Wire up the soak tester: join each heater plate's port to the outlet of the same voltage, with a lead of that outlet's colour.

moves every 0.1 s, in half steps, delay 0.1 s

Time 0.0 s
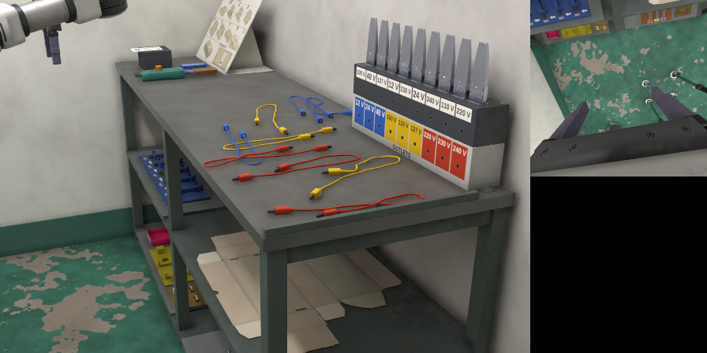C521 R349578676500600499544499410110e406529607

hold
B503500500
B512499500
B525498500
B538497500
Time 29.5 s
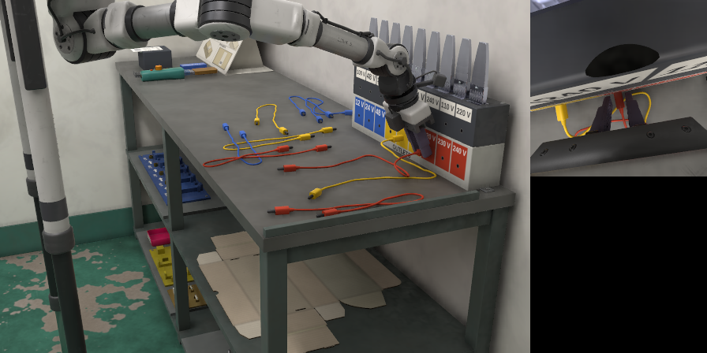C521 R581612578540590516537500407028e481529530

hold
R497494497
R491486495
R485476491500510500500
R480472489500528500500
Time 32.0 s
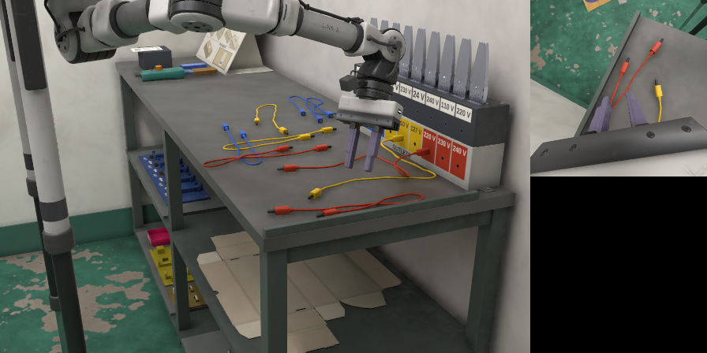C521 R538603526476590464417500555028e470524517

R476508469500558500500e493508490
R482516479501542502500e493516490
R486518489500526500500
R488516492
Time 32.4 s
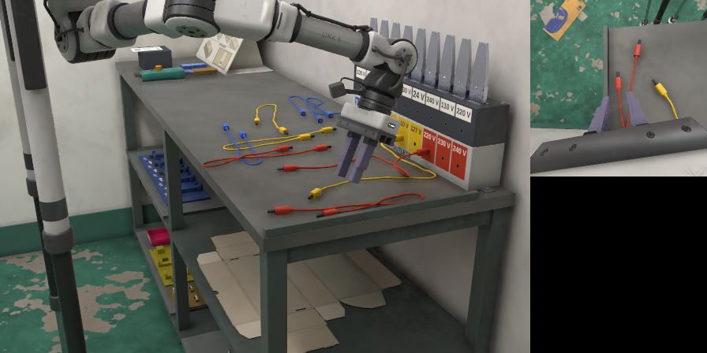C521 R533605519463590478447499585028e469526515

R491510495500502500500
R495504498
hold
hold
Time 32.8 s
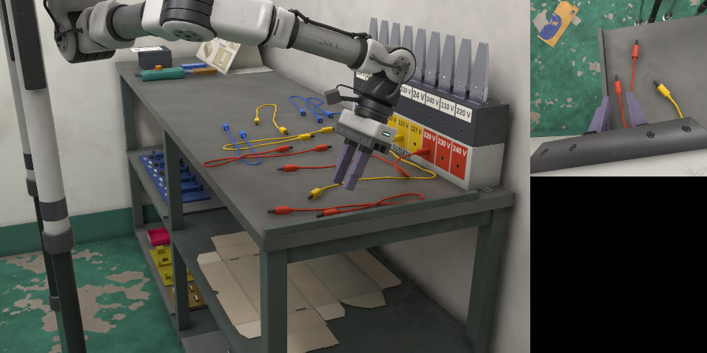C521 R531607518462590480452500588028e468527514

hold
R490528493500502500493
R479554487500506500500
R474560485
R477548488500504500500
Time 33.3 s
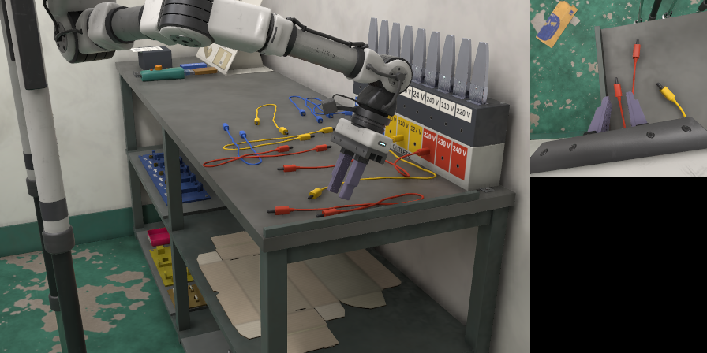C521 R528613517462590480454500589028e467530512

R485532491500502500500e495508493
R494518496
hold
R500504500
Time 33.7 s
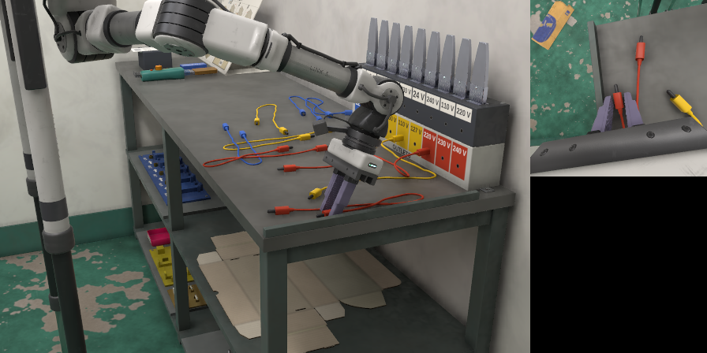C521 R525620515461590481455500589021e466532510

R500504500500500500479
hold
hold
hold
hold
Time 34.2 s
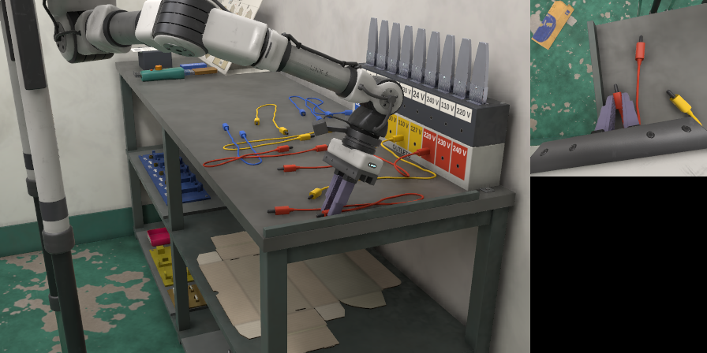C521 R525620515462590481455500589013e466532510

hold
R501494502
R503482503500496500500
R506468504500480500500
R509458505500462500500
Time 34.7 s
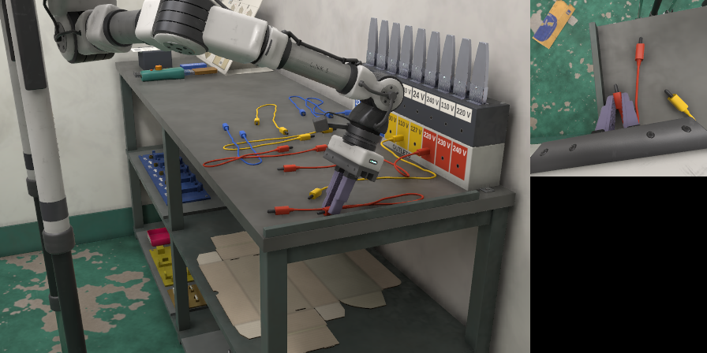C521 R526618516462590480452500588013e465531510

R515452509500444500500
R522452515500432500500e495454509
R534458522498428501500e500458515
R546466530498426501500e505470517
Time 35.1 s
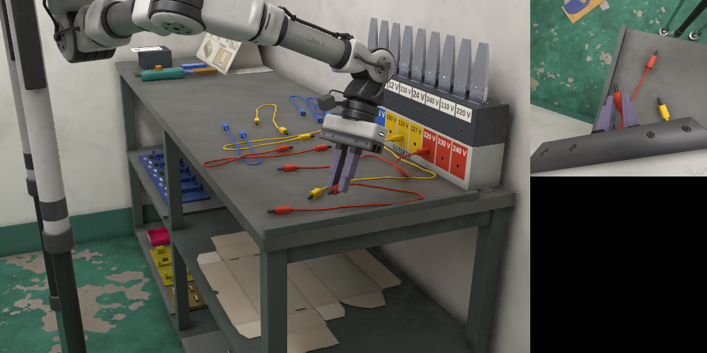C521 R529608518474590466420500559013e464524511

R553480536500426500500e509484516
R555492537499426498500e507490512
R557498536499426498500e506496508
R558502538500426500500e505500507
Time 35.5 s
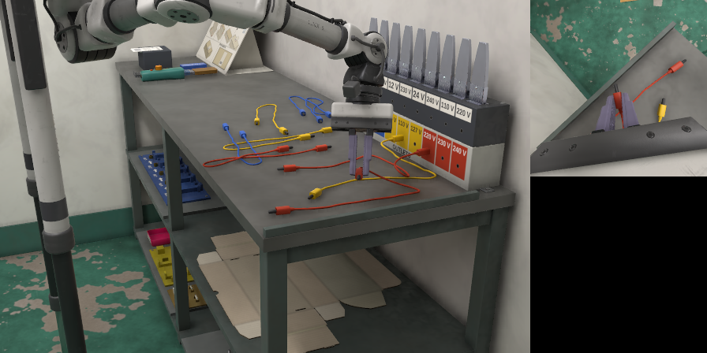C521 R541604525497590457400500508013e466519514

R556504539500426500500e503502503
R556504539500426500500e502506499
R557504536500426500500e498506496
R557504536500426500500e500512496
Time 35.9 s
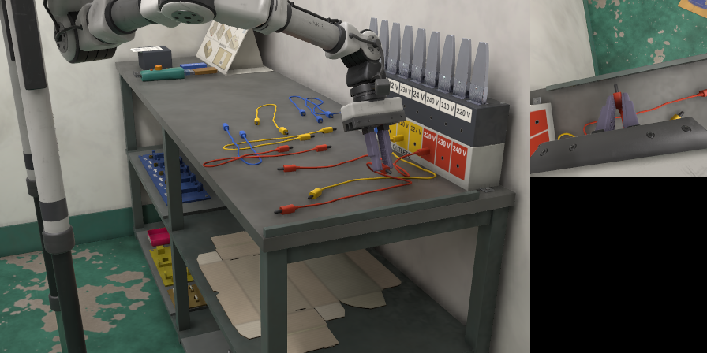C521 R553605534520590462411500454013e467520516

R557502536500424500500e499518492
R557504536499424498500e500524491
R557504536501426497500e504528494
R557506536502426499500e507534497
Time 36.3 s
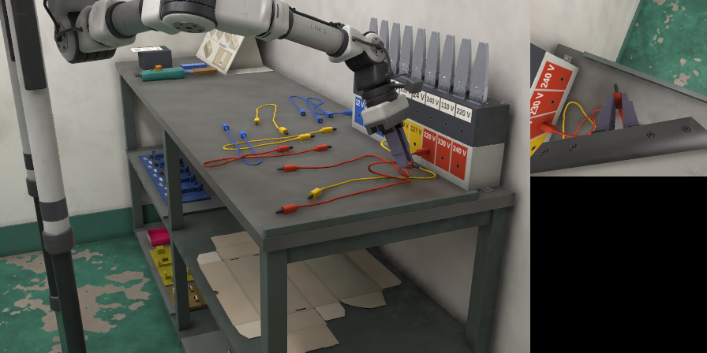C521 R566606541537590478450500414013e467524514

R556508532500426500500e511540500
R550512528500426500500e513550501
R543514523500428500500e512558501
R536518517499432498500e514554507
